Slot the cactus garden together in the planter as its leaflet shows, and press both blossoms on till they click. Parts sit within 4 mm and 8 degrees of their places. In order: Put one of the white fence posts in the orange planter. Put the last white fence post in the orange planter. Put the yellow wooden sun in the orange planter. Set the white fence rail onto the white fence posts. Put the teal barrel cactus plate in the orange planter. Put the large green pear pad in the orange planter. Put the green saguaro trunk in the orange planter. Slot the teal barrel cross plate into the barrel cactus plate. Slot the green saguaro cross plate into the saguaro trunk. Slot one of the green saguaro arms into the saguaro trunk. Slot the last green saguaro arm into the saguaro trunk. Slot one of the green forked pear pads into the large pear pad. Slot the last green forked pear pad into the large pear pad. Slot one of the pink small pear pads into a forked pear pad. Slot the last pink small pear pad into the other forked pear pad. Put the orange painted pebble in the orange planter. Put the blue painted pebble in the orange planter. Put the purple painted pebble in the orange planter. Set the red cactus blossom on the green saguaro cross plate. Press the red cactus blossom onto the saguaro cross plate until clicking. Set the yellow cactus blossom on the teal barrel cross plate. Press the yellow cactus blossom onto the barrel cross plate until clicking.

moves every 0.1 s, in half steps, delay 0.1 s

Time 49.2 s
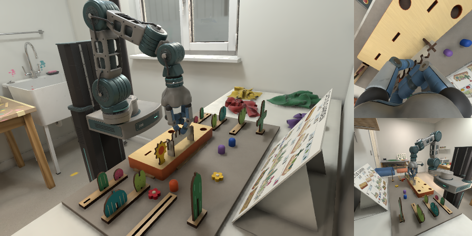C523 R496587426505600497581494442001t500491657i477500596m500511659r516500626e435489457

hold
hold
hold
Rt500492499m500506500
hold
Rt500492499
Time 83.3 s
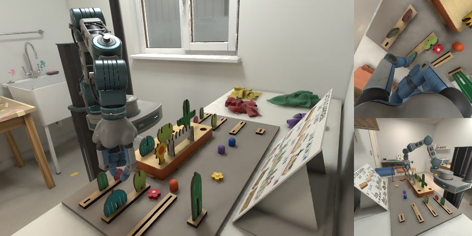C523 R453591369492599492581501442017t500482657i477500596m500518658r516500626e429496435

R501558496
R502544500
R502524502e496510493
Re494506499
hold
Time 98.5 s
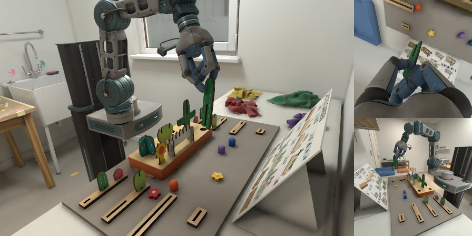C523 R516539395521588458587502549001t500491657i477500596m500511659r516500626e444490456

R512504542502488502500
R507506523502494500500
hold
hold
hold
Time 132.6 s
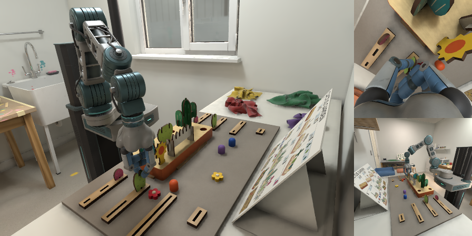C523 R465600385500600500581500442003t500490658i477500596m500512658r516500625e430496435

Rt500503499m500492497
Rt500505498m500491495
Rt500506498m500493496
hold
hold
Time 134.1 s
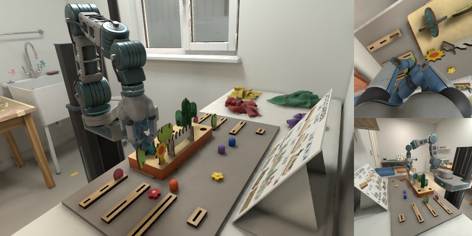C523 R466580393500600499597500476002t500490658i477500596m500511659r516500625e423492445

R508474537500464502500
R509476539502464502500
R507478539502464502500
R507480541500464502500
R509482541500464500500
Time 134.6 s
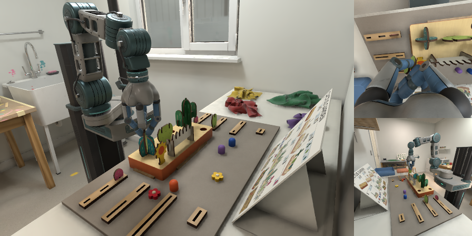C523 R468574403499600499600501509002t500490658i477500596m500511659r516500625e419490451

R510482543500462500500
R510484543500462500500
R510486545500464502500
R510488543500464502500
R510488543500464502500
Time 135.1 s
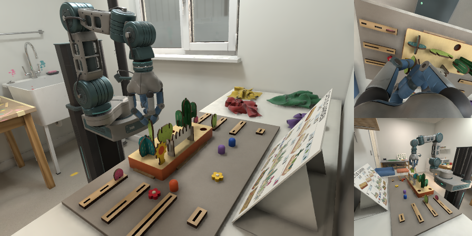C523 R471570415498600498591502542002t500490658i477500596m500511659r516500625e415489457

R508490545502464502500
R508492545502464500500
R510494545500462500500
R510494545500464500500
R511498549500468502500
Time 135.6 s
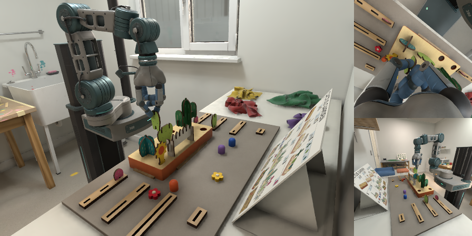C523 R474567427499600497571503570002t500490658i477500596m500511659r516500625e411490459

R510504551500472502500
R507512537502482500500
R504518519
R502514508
R500504502500500500500
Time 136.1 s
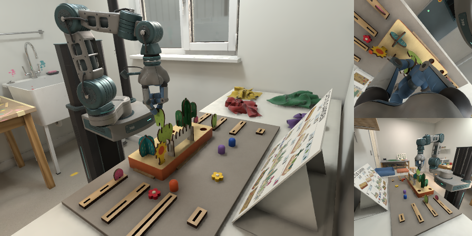C523 R475570436499600498558503581002t500490658i477500596m500511659r516500625e409490460

hold
hold
R500502498502500500500
R499504496503500497500
R499510496
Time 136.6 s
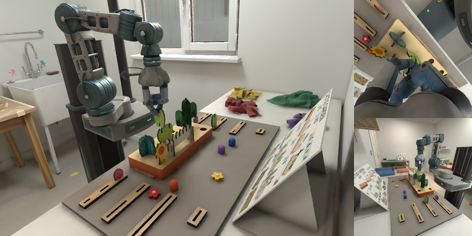C523 R475570436499600498558502582002t500490658i477500596m500511659r516500625e409490460

R498518498
R500524500
R500526500
R500526500
R500524500
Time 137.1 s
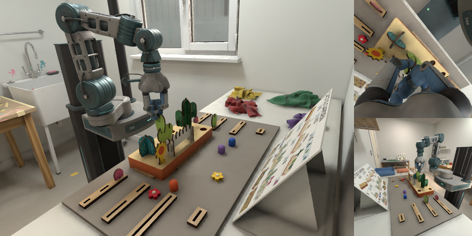C523 R475576435500600499558501581002t500490658i477500596m500511659r516500625e410490460

R500522500
R498520500
R500512500
hold
hold
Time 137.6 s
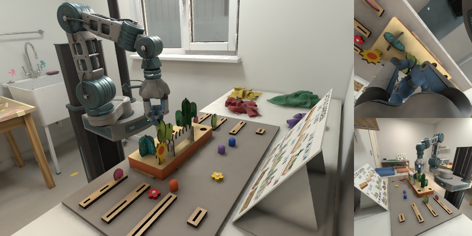C523 R475581435500600499558501581002t500490658i477500596m500511659r516500625e412490459

R500500500
Rt500492499m500505500
Rm500506500
Rt500492499
Rt500493500m500505500
Rt500498500m500502499
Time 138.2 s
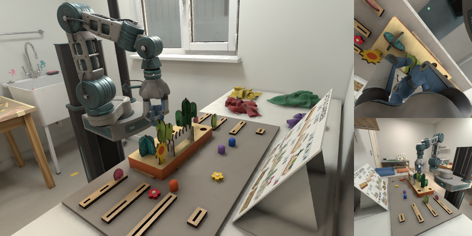C523 R475581435500600499558501581015t500482657i477500596m500516659r516500625e412490459

hold
Rt500502500
hold
hold
hold
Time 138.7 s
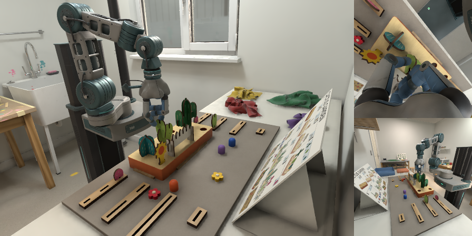C523 R475581435500600499558501581017t500482657i477500596m500517658r516500625e412490459

hold
hold
hold
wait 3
R502480502500502500500
R509460504500504500500
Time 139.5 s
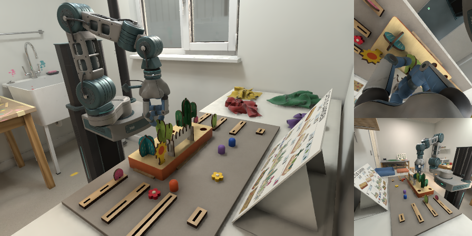C523 R475580435500600499558501581016t500482657i477500596m500517658r516500625e412490459

R530450507500512500500
R552452513500522502500
R566464518500530502500
R568476521500536500500
R569482523500538500500
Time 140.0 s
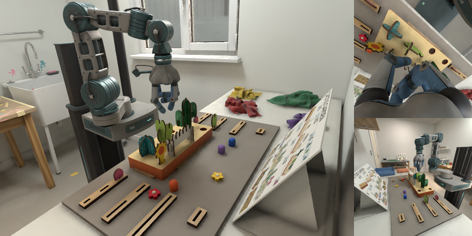C523 R487569439499600499572501570016t500482657i477500596m500517658r516500625e417489458

R569488525500538500500
R568494530500538498500
R565496532500538498500
R564498537500538500500
R562504539500538500500
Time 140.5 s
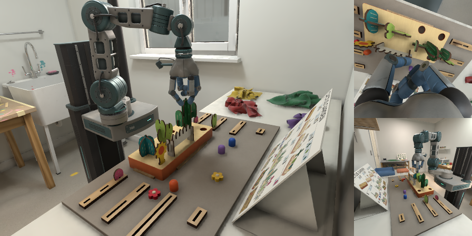C523 R504566446499600499591501540016t500482657i477500596m500517658r516500625e433490457

R561508543500538498500
R556508547500536498500
R552512550500536498500e548508505
R551516552500538498500
R545518551502538498500
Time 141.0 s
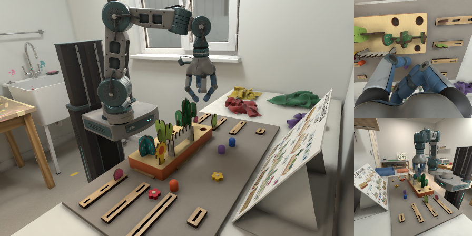C523 R520569458499600499600501507016t500482657i477500596m500517658r516500625e448491459

R544522556502538500500
R540526557500538500500
R536528557500538498500
R531534556500538498500
R529540555502538498500
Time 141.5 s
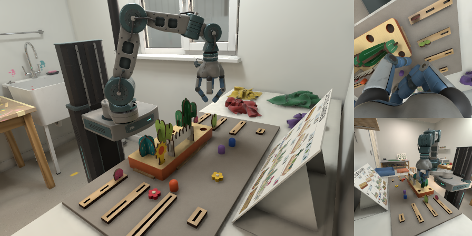C523 R531576475499600499595500469016t500482657i477500596m500517658r516500625e463493465

R526546550502538498500
R523554546502536500500
R517568537500528500500
R512576526500520500500
R505564513502512498500
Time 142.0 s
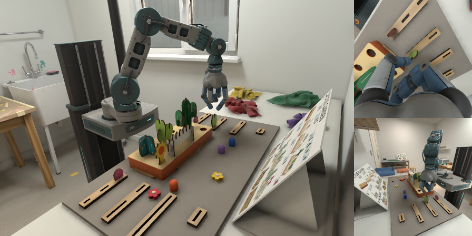C523 R537591485499600500583500445016t500482657i477500596m500517658r516500625e472496470

R500546502502504498500
R500524498
hold
hold
hold
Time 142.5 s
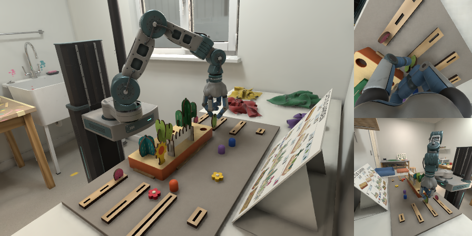C523 R537599486500600500581500442016t500482657i477500596m500517658r516500625e476499472

hold
Rt500509500m500494500
hold
hold
Rm500496500
Rm500495499
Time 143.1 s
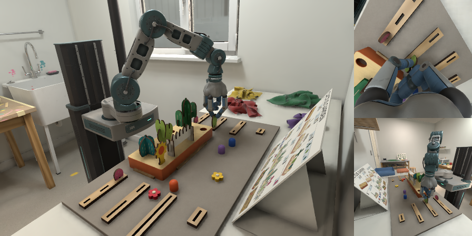C523 R537599486500600500581500442004t500490658i477500596m500513658r516500625e476499472

Rt500502499m500493498
Rt500503499m500492498
Rt500504499m500491497
Rt500505498m500491496
Rt500506497
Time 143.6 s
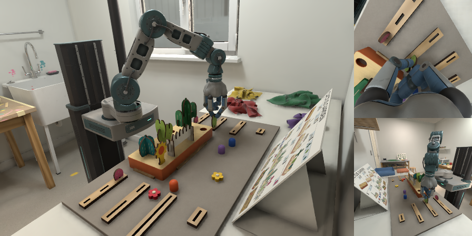C523 R537599486500600500581500442002t500489658i477500596m500510659r516500625e476498472

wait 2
R500484500
R500464498
R500438492500492500500
R498420482500482500500
R497420470500472500500
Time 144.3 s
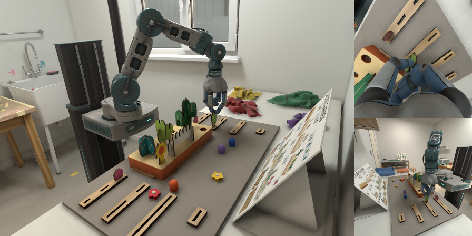C523 R537592486500600500583500444001t500490658i477500596m500510659r516500625e473497471

R495430460498466500500
R495440452498464502500
R492446446500464502500
R489452441500462500500
R486456438500462500500
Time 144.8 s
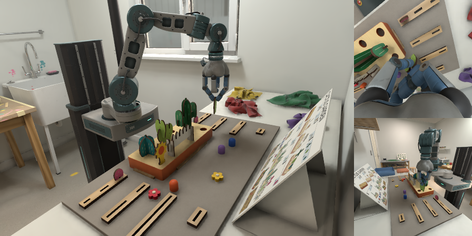C523 R536573475500600500596500471001t500490658i477500596m500510659r516500625e465494466

R484460438500462500500
R479464437500462500500
R474468438498462500500
R466470440498462500500
R458474444500462500500
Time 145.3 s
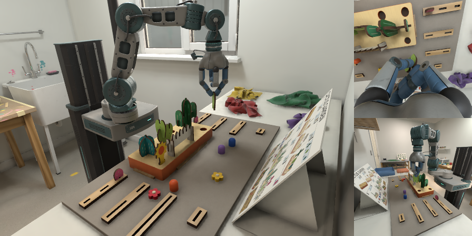C523 R530562457501600500600499509001t500490658i477500596m500510659r516500625e456492460

R449476448500462500500
R441482456500462500500
R435486466498462502500
R429492475498462502500
R427496484500462500500
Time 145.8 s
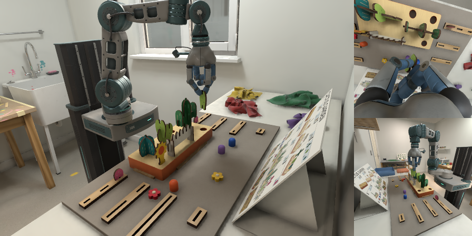C523 R516557445501600500592499540001t500490658i477500596m500510659r516500625e445490457

R424502491500462500500
R423506497500462502500
R427512502500462502500
R428518506500464500500
R430530508500468500500
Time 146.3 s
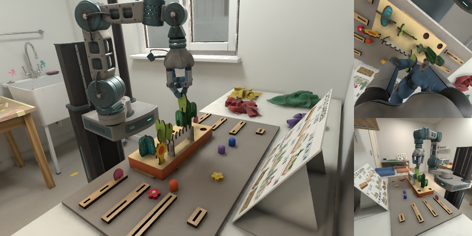C523 R497558443500600500573500569001t500490658i477500596m500510659r516500625e426489458

R436540508500476502500
R459544507500486502500
R481540504
R496524501
hold
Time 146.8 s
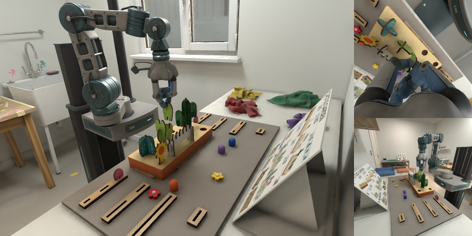C523 R483568445500600500558500581001t500490658i477500596m500510659r516500625e413490459

R500500500500500500500
R500498500
hold
R500500498503500497500
R498504498505498497500
R498510498
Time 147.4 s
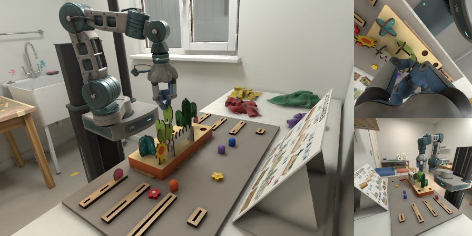C523 R483569445502600502558498581001t500490658i477500596m500510659r516500625e413490459

R500518500
R500522500
R498524500
R498526500
R500528500
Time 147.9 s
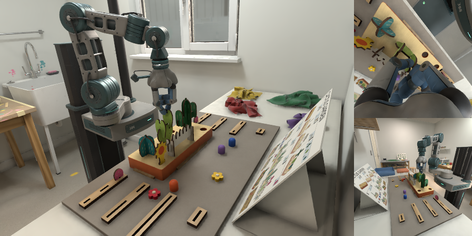C523 R483575445502600502558497582001t500490658i477500596m500510659r516500625e414490459

R500524500
R500520500
R500512500
R500504500
hold
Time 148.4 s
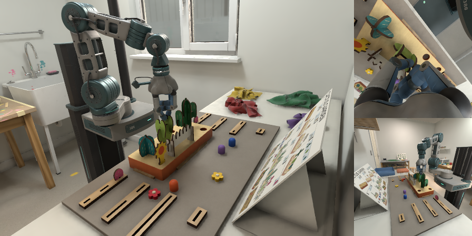C523 R483580445502600502558497582001t500490658i477500596m500510659r516500625e416489459

hold
Rt500492499m500506500
hold
Rt500492499
Rt500493500m500506500
Rt500498500m500503499
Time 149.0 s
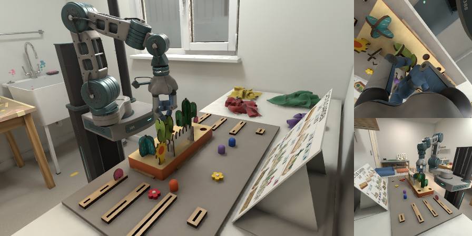C523 R483580445502600502558497582015t500482657i477500596m500515659r516500625e416489459

Rt500501500
hold
hold
Rt500501501
hold
hold
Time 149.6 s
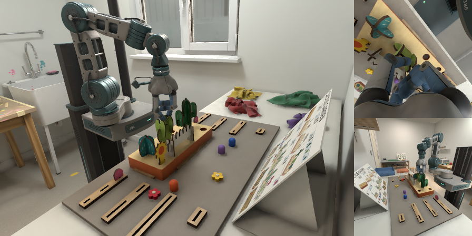C523 R483580445502600502558497582017t500482657i477500596m500518658r516500625e416489459

hold
R500478500
R500458498
R494458491500502500500
R486472483500506500500
R472484467500516500500
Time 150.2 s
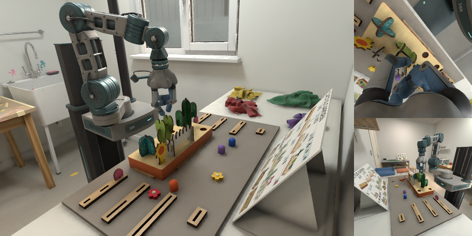C523 R482573444502600502558497581017t500482658i477500596m500518658r516500625e413490459

R461494456500528500500
R458502452500536502500e478498501
R463506453500538502500
R463508455498540502500
R465508457498540500500
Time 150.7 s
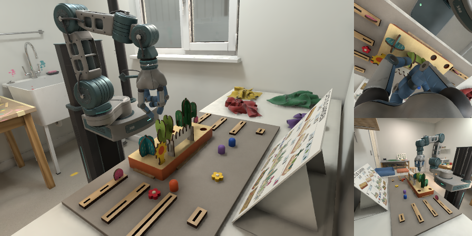C523 R473572434502600502577497564017t500482658i477500596m500518658r516500625e408490460

R464510459500540500500
R462512457500540500500
R464514457498538502500
R466516459498538502500
R466518459500540502500
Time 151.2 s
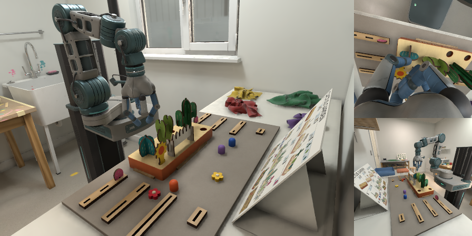C523 R464575422502600501595498533017t500482658i477500596m500518658r516500625e406490461

R464518459500540500500
R466520459498540500500
R466522461498540502500
R468526460498538502500
R469528462498538500500
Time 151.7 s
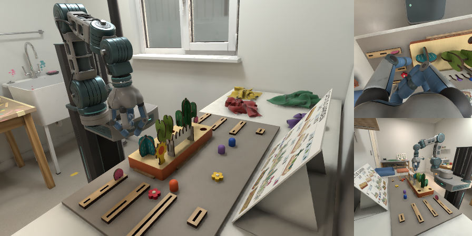C523 R453581410501600501600499493017t500482658i477500596m500518658r516500625e408489459

R467532464498540500500
R470534466500540500500
R474538467500538502500
R477544470498538502500
R481554478498536500500
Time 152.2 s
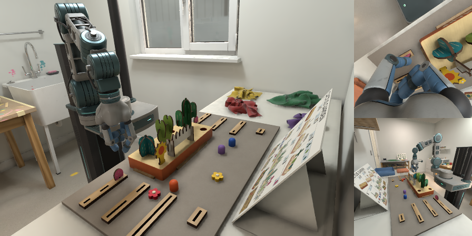C523 R446589401500600501592500461017t500482658i477500596m500518658r516500625e410490454

R485562481498532500500
R491558490500518500500
R497546497500506500500
R498526500
R500508500498500500500
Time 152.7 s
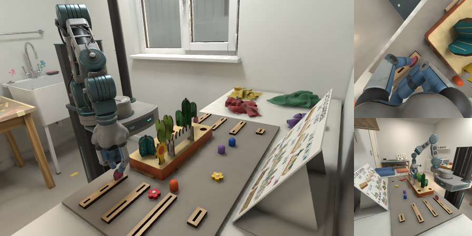C523 R443603397500600501581500442017t500482658i477500596m500518658r516500625e415492445

R500500500
hold
Rt500508499m500494500
hold
Rt500507500
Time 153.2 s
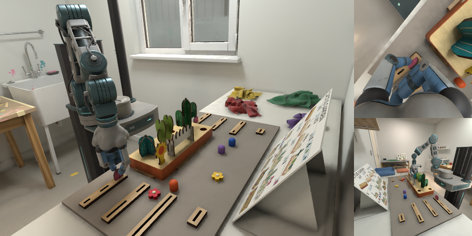C523 R443605397500600500581500442015t500483658i477500596m500517658r516500625e415492444

Rt500503500m500495499
Rm500495499
Rt500502499m500494499
Rt500503499m500494499
Rt500504499m500493499
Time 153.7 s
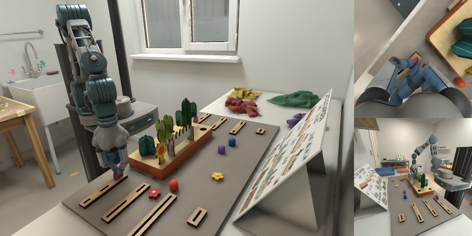C523 R443605397500600500581500442003t500490658i477500596m500512658r516500625e415492444

Rt500505498m500492497
Rm500491495
Rt500506496m500494496
hold
hold
R500482500
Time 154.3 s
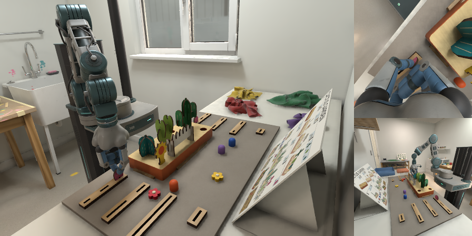C523 R443605397500600500581500442002t500490657i477500596m500511659r516500625e415492444

R502460502
R508434506
R513414513
R527406527
R538410541502500502500e479496544
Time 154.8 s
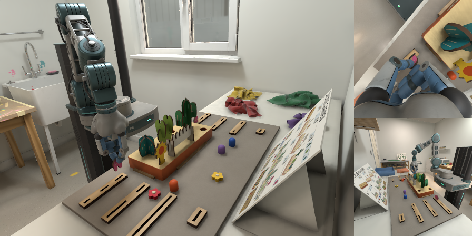C523 R444592399500600500581500442002t500491657i477500596m500512659r517500625e412490452

R551420552e483498535
R559428560
R567440567502500502500
R572450572
R573460576
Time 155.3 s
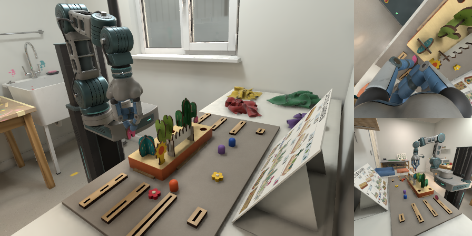C523 R457571413499600500581501442002t500491657i477500596m500512659r517500625e408489462

R573468576502500502500
R570480572
R561492562
R538508541
R519518520
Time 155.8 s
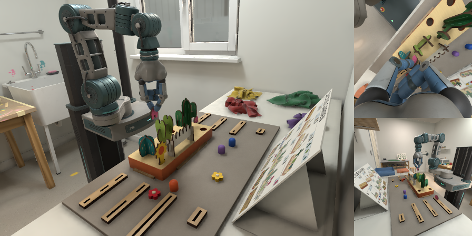C523 R477564432498600501581502442002t500491657i477500596m500512659r517500625e413490462

R506514507
R502504502500498500500
hold
R500500500
R498500500500500498500
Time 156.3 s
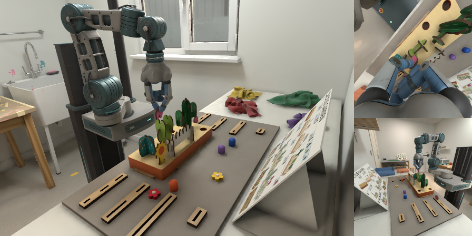C523 R478566434498600501582502442002t500491657i477500596m500512659r517500625e414490461

R497500503493500487500
R495502505485498479500
R493500504488498482500
hold
hold
